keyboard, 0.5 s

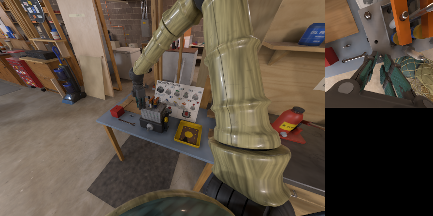R -152 465 622, 0 100 0, 55 0 -83, 18. Base. Head -32 38. Camera 681, 0 62 79, 100 0 0

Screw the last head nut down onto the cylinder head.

> d1 f1 s1 q1 x10
